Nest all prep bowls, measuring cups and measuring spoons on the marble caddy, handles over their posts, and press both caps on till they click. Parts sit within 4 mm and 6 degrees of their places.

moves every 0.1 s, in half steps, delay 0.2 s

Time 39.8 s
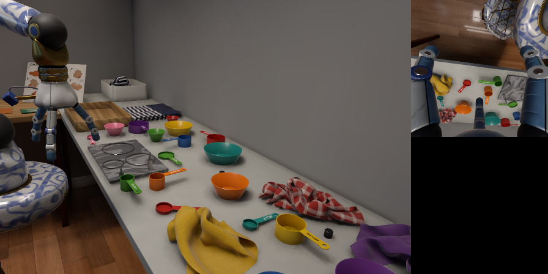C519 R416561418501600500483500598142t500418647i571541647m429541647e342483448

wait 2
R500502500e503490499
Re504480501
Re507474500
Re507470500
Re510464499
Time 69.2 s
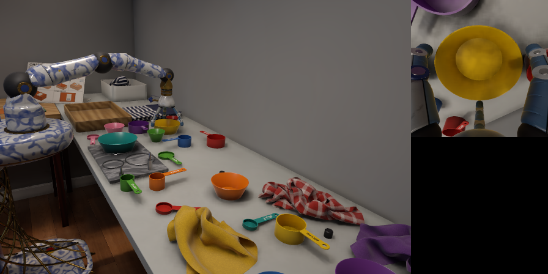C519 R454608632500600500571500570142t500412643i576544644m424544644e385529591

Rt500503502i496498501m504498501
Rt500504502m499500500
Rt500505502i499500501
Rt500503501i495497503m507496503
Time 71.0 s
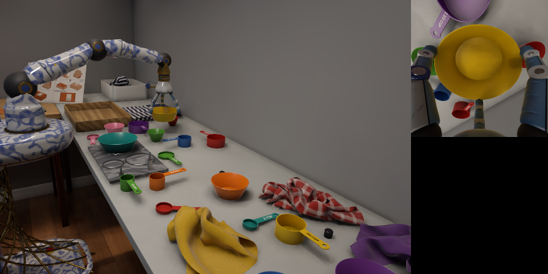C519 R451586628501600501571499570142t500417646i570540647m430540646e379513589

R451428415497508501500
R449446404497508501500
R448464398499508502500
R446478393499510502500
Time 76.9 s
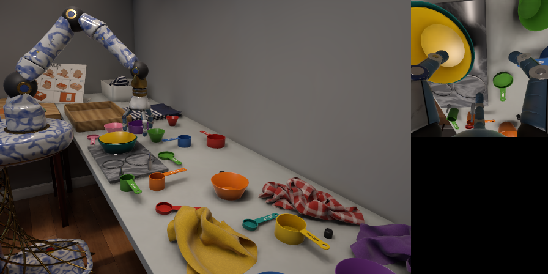C519 R436595558499600500599501488112t500435647i555532647m445532647e370487570

R548522510499534497500t500504500m501499500
R524530504499518497500i497498500m503498500
R506532502t500503500i501500500m500500499
R500520500t500502500i498499500m503499500
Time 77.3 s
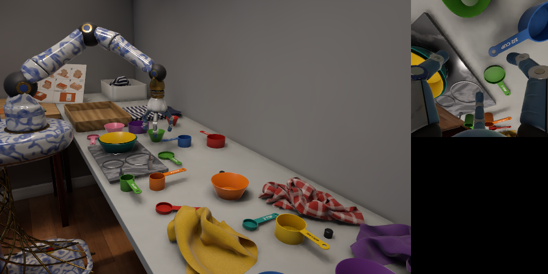C519 R453597561499600500586501449108t500435647i552530647m448530647e381500576

Ri502501500m498501500
Rt500501499
R500500500
hold
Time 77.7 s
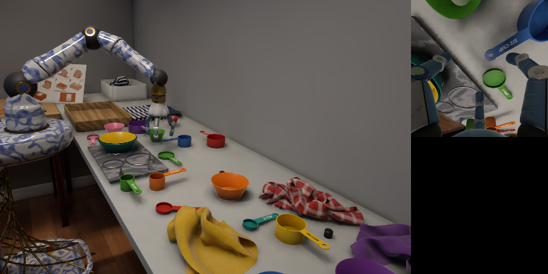C519 R453602561500600500585500447103t500439647i551529647m449529647e382503576

B500492500
B500479500
B500469499
B500465499
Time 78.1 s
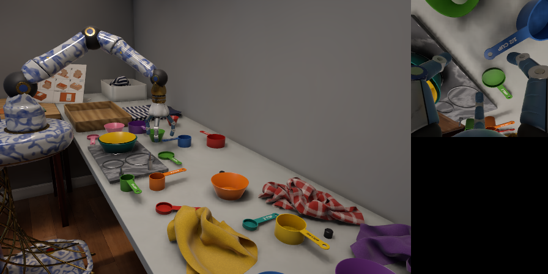C519 R454602560500600499585500447105t500439646i552530647m448530647e383503575

B499467500
B499476500
B500489500
hold
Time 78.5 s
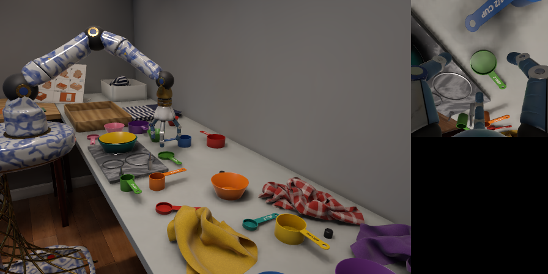C519 R462602546500600500585500447105t500439646i552530647m448530647e390503563

hold
hold
hold
hold
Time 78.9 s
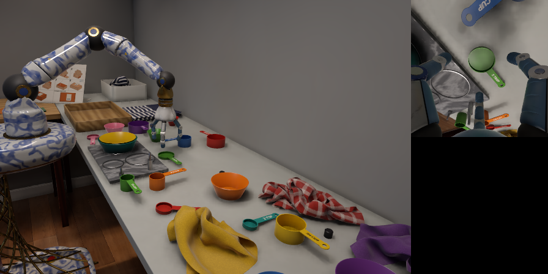C519 R463602545500600500585500447105t500439646i552530647m447530647e392503561

R501516498t500504500i498499500m502499500
R505536496501500498500t500506500i496498500m504498500
R508552496
R505560496i496498500m504498500
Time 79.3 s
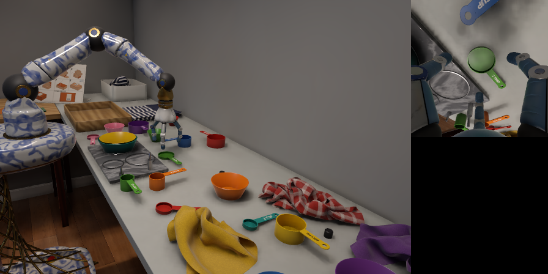C519 R463605545500600500585500447103t500441646i552530647m448530647e392503560

R503550499i496498500m504498500
R500534500t500501500i496498500m504498500
R500516500t500502500i496498500m504497500
R500504500t500503500i496498500m504497500
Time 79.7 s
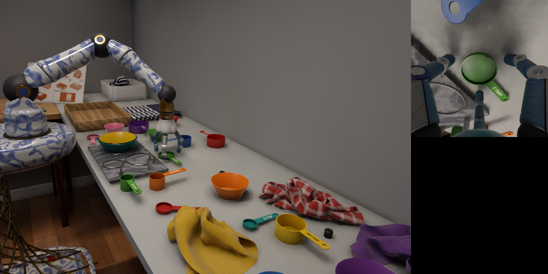C519 R464616545500600500585500447093t500445646i547527647m453527647e397510560

Rt500503500i496498500m504497500
Rt500504500i496497500m504498500
Rt500505500i496497500m504498500
Rt500505500i496497500m504498500
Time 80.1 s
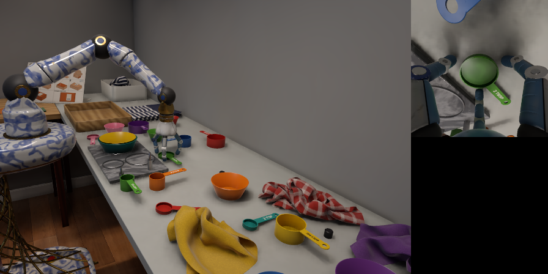C519 R464617545501600500585499447085t500448646i543525647m457524647e397511560

Rt500505500i496498500m504498500
Rt500505500i495498500m504498500
Rt500505500i495498500m504498500
Rt500505500i495497500m504497500
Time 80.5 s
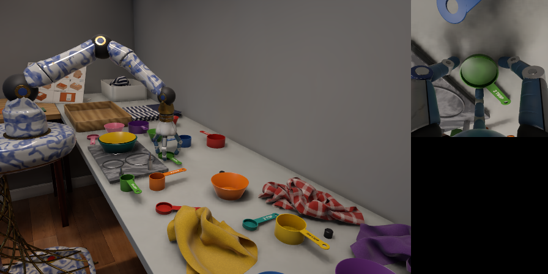C519 R464617545501600500585499447075t500453646i539522647m461522647e397510560

Rt500505500i495497500m504497500
Rt500502500i496498499m504498499
Rt500506499i491495498m509495498
Rt500511498i486491496m515492496
Ri485491496m515492496
Ri486492496
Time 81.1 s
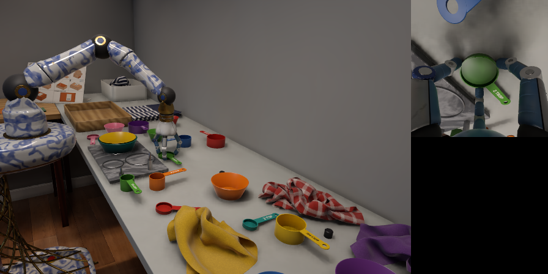C519 R464617545501600500585499447067t500458647i535520647m464521647e397510560

hold
hold
R500476500
R497450498
R486424488
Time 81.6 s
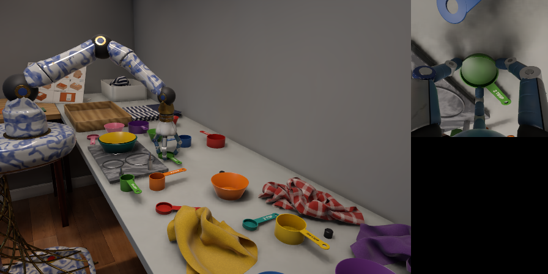C519 R464617545501600500585499447065t500458646i534520647m465520646e397510560

R471406478500502500500e456438495
R447412460
R424432445499504502500
R410458433499506502500
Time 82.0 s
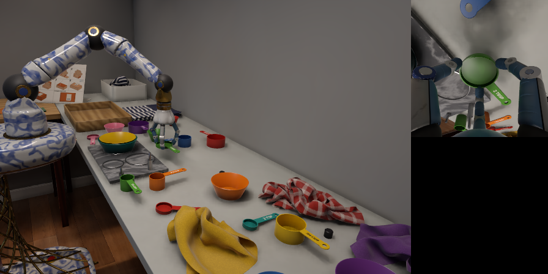C519 R461602542501600500585499447065t500458646i534520647m465520646e391500559

R402480428499506502500m513491496
R400492427498506503500
R400500427498506503500e454458467
R404508432498504503500e463468468
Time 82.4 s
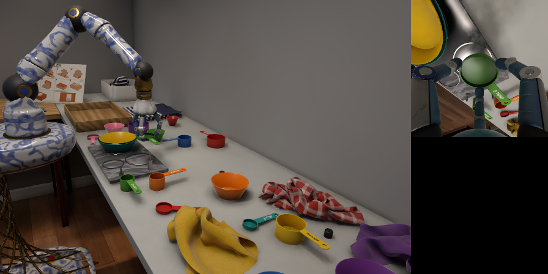C519 R442592529502600501583499444065t500458646i534520647m465520646e377484552

R414516438499504504500e473476468
R441526456
R469530477499502502500
R489520491
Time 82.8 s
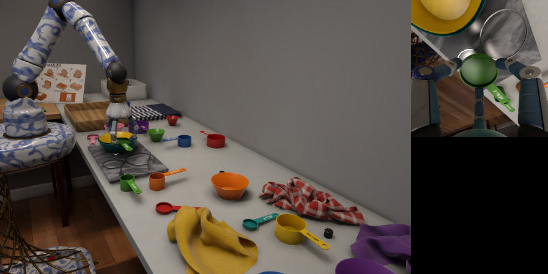C519 R421594514501600501581500441065t500458647i534520646m465520646e369476544

hold
R498500499
hold
R500502500
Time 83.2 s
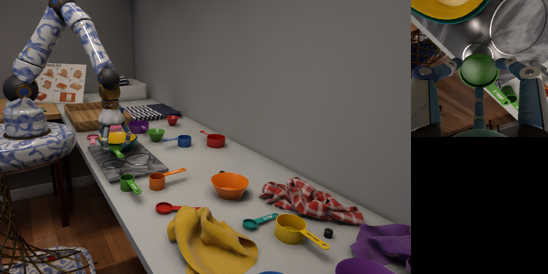C519 R417598511500600500580500440065t500458647i534520646m465520646e370477543

R497516501
R497530501502498501500
R498536499
R498538499
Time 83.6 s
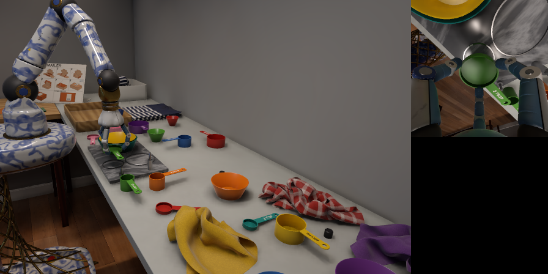C519 R417600511500600500580500440065t500458647i534520646m465520646e371477543

R498534499
R498532499
R500528500
R500524500
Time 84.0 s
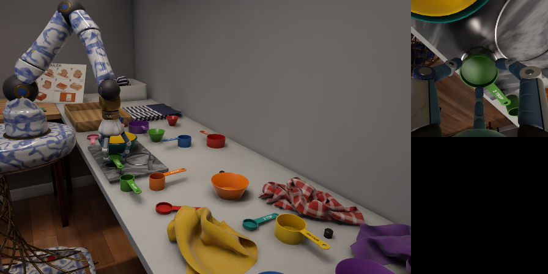C519 R416608511499600501581501441065t500458647i534520646m465520646e378481542

R498514499
R498504499
hold
hold
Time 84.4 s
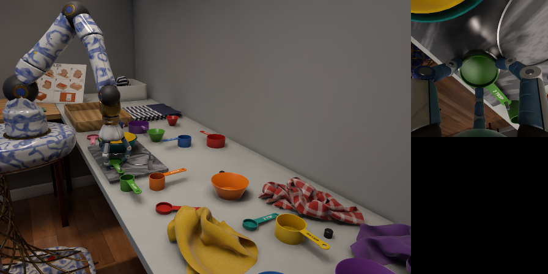C519 R416613511500600501581501441065t500458647i534519646m465520646e382483541

Rt500506499i493496499m507496499
Rt500499500i500499500m501500500
Ri501500500m499500500
Rt500498500i502501500m499501500
Rt500498500m498501500
Rt500498500i503502500m498501500
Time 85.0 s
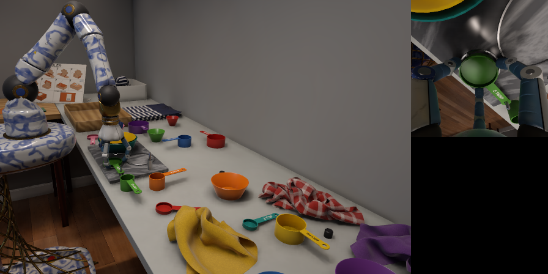C519 R416613511500600501581501441068t500456647i535520646m463521646e382483541

Rt500492500i509505500m493504500
Rt500490500i511507500m490506500
Rt500492500m492505500
hold
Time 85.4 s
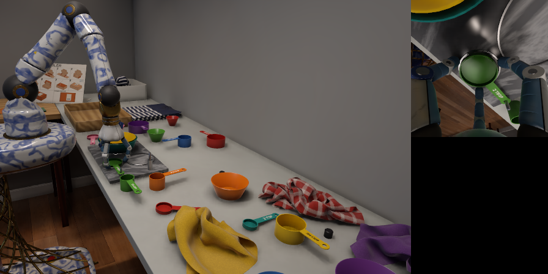C519 R416613511500600501581501441079t500451647i540523646m459523647e382483541

Ri506504500
Ri507504500
R502488501i508505500
R502464501i509506500
R496440507500496500500i502501500
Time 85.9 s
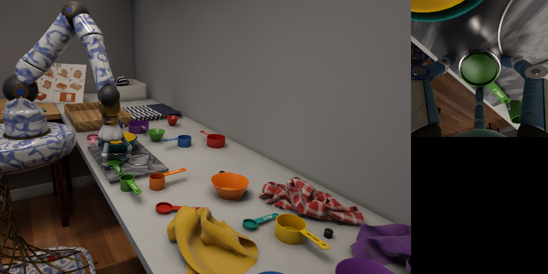C519 R416613511500600501581501441089t500445647i543525646m453527647e382483541

R486424522500490500500i498499500
R470428549499482502500
R452448583499470502500e402460503
R442470603499462502500
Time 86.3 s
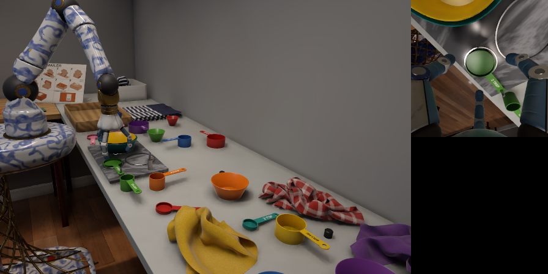C519 R415601513500600501583500444095t500445647i550529646m453527646e371477542

R436486611499460502500
R433496612499458502500
R433498612502458501500
R434498614502458501500
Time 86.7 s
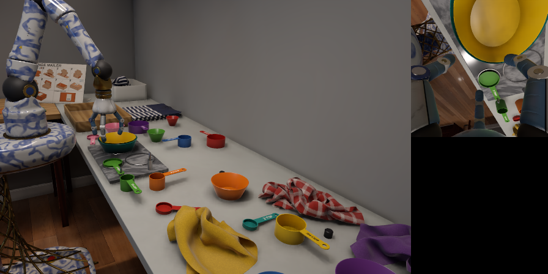C519 R403593534500600500594500467093t500445647i548528646m453527646e350469540

R434498614502458501500
R432500613502458501500
R432500613502458501500
R432502613503458502500
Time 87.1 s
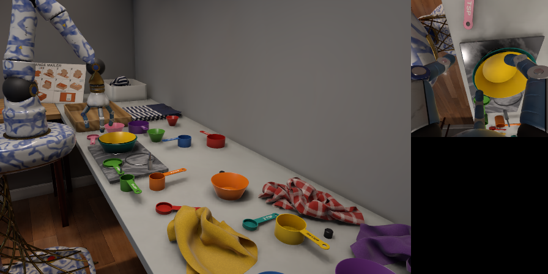C519 R389593559500600499600500499093t500445647i548528646m453527646e342467538

R432508613502458504500e474514554
R439522599501462503500
R451538578502470501500
R470546549503482502500
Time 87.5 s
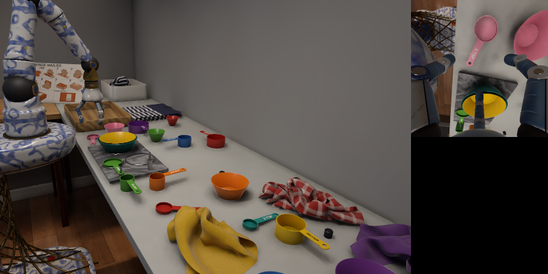C519 R374594583500600499595500530093t500445647i548528646m453527646e337469547

R487546520503492502500
R497534505
R500516500
hold
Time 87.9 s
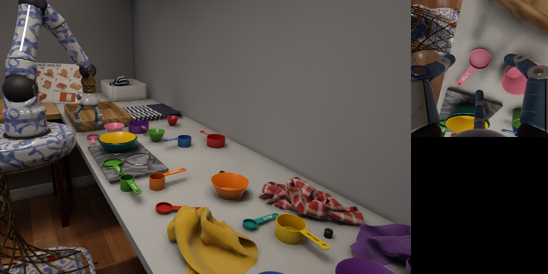C519 R367603595500600499590501544093t500445647i548528646m453527646e335475560

hold
hold
R503514499t500504500i495497500m505498500
R504530498
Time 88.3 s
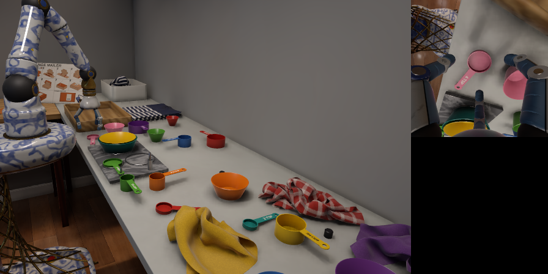C519 R367605595500600500590500544093t500445647i548528646m453527646e336476562

R504544498503500499500t500504500m504497500
R501548498t500504500i496497500m504497500
R501540498t500505500i496497500m504497500
R500528500i496497500m504498500
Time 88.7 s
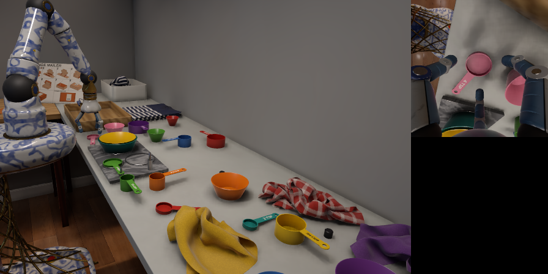C519 R368611594500600500590500544085t500449647i544525646m457525646e338478566

R498514499t500505500i496498500m504498500
Rt500505500i496498500m504498500
Rt500505500i496498500m504498500
Rt500505500i496498500m504497500
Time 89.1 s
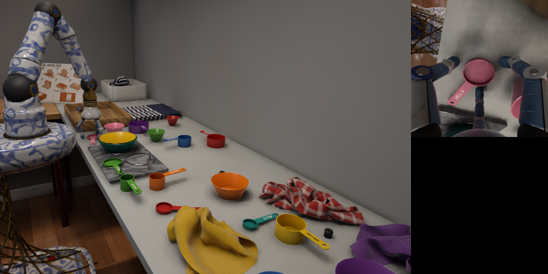C519 R368618594500600501590499544075t500454647i539522646m461523646e342482571

Rt500505500i496498500m504497500
Rt500505500i496498500m504497500
Rt500505500i496498500m504498500
Rt500505500i496498500m504498500
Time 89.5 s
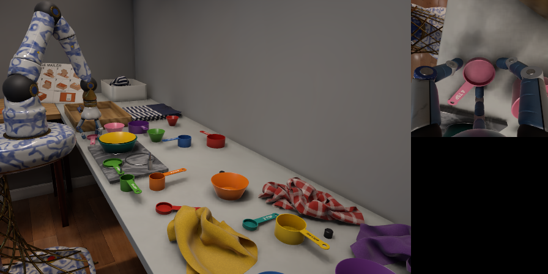C519 R368618594500600501590499544065t500460647i535520646m465520647e342482571

Rt500505500i496498500m504498500
Rt500501500i496498500m501500500
Rt500503499i497498499m503498499
Rt500507498i492495498m509495498
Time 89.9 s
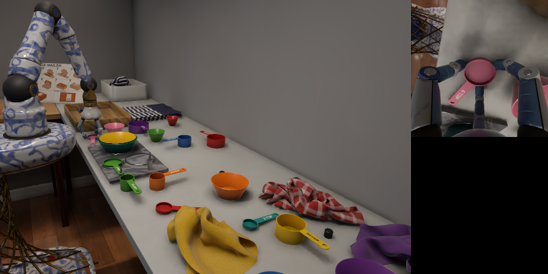C519 R368617594500600501590499544056t500465647i531518647m468519647e342482570

Rt500512496i487492495m514492495
Rt500512496i486492495m515491495
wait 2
R501478498
R505454496i487492496
R512430482500498500500
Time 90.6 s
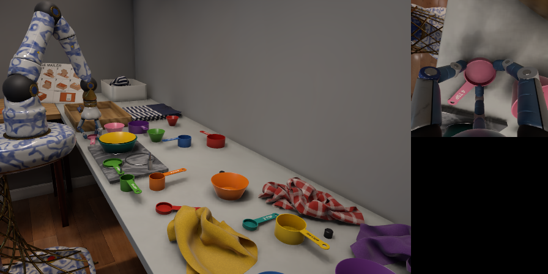C519 R368618594500600501590499544053t500467646i530518646m469518646e342482570

R523414462
R538420436498496499500
R551438416497494501500
R559458404497492501500
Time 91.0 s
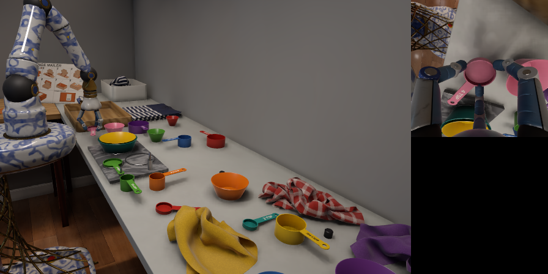C519 R371603590500600502589499545053t500467646i530517646m469518646e338473557

R562472399498492499500
R561484397497492498500
R562492395496492499500
R562498395497492501500e518500491
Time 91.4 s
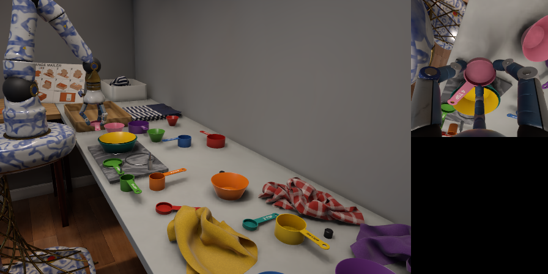C519 R382593570500600502586499550053t500467646i530517646m469518646e341467538

R561502394497492501500e521502504
R561502394497492498500
R563502393497492498500
R563502393497492501500
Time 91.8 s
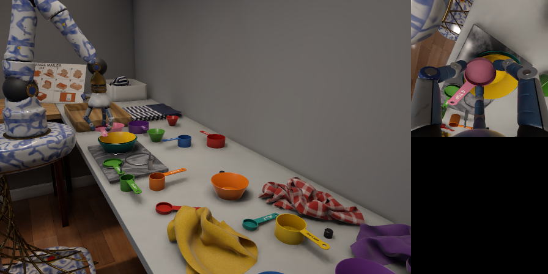C519 R395592547499600502583500556053t500467646i530517646m469518646e346467534

R564504396497492501500
R558512402497492498500
R551520412498494499500
R535526439498496499500
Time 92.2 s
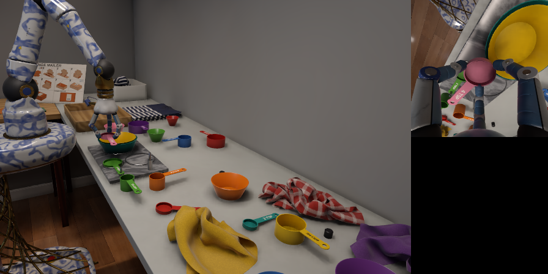C519 R409592525499600501579500561053t500467646i530517646m469518646e357470536

R518530469
R505520489
hold
hold
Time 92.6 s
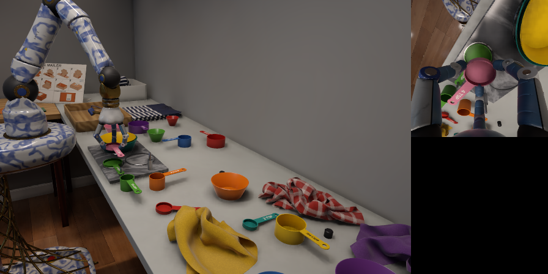C519 R417597511499600501577500563053t500467646i530517646m469518646e369475536

hold
R497512501499498497500
R493524500
R493530500501498498500e521512504
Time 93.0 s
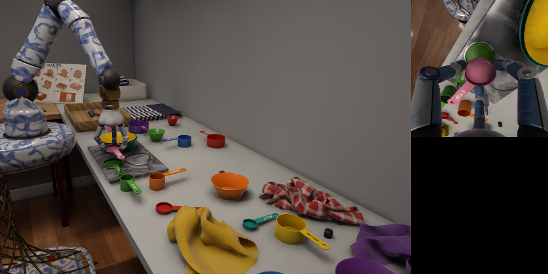C519 R417598511499600500577500563053t500467646i530517646m469518646e370475536

R497532501
R499530502
R497528501
R498524499t500510497i486493495
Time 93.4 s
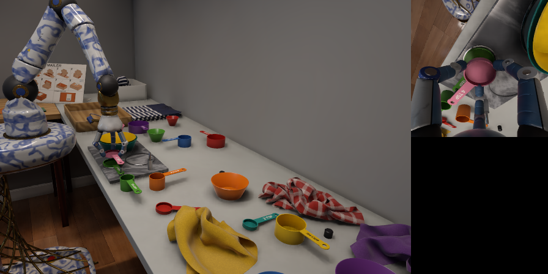C519 R416605511501600500576499564053t500467646i530517646m469518646e374477537

R501520498
R500512500
hold
hold
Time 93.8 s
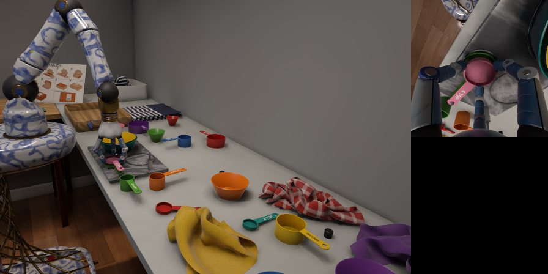C519 R416610511501600500576499564053t500467646i530518646m469518646e379480536

hold
Rt500508498i490495497m511494497
Rt500503499i497498499m504498499
Rt500499500i501500500m499500500
Rt500499500i501501500m499501500
Rt500498500i501501500m498501500
Rt500498500i502501500m498501500
Rt500493500i505503500m495503500
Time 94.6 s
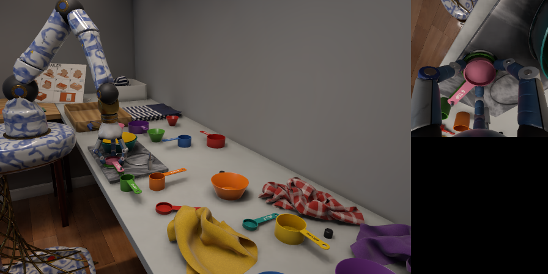C519 R416611511501600500576499564056t500465646i531518646m468519646e379480536

Rt500492500i506503500m495503500
Rm496502500
hold
R500498500
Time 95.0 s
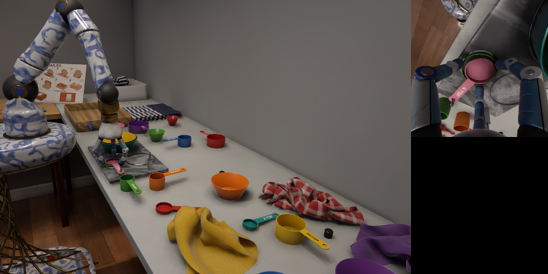C519 R416611511501600500576499564066t500459646i535521646m464521646e379480536

R500488500
R500478500
R500474500
R501478498
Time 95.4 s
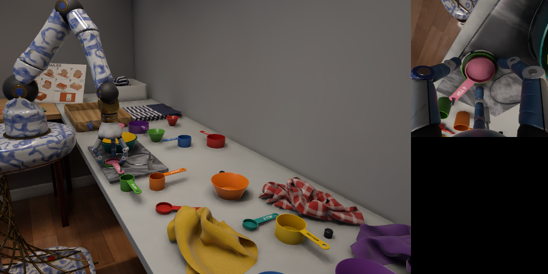C519 R416610511501600500576499565071t500456646i537522646m462522646e378479536

R500488500
hold
R500500500
hold
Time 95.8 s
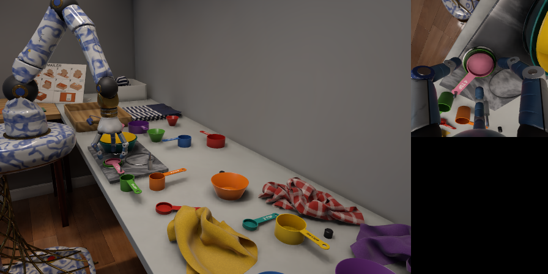C519 R416605511501600500576499564071t500456646i538522646m462522646e375477536

hold
hold
R500476500t500494500i505503500m495503500
R501454503t500489500i510506500m490506500
R500450514t500484500i514508500m486508500
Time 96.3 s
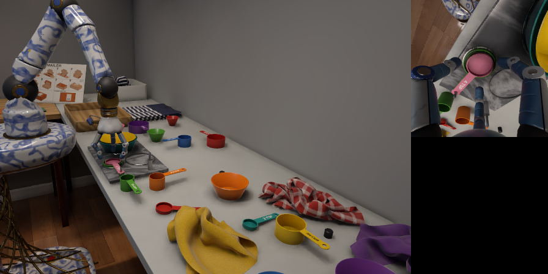C519 R416605511501600500576499564071t500456646i538522646m462522646e375477536

R501458532t500482500i516509500m484509500
R501474568499500502500t500483500i517509500m484510500
R500490598t500484500i517510500m484510500
R500498615t500488501i514508500m487508500
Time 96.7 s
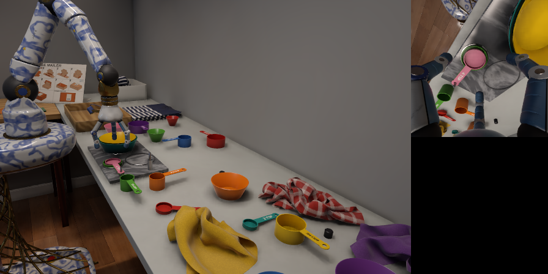C519 R416595516501600501577499564107t500438647i553531646m447531647e365473537

R500500623t500492501i508505500e480506549
R499500624t500493500e482510553
R499500624t500496499
R500500623t500499499
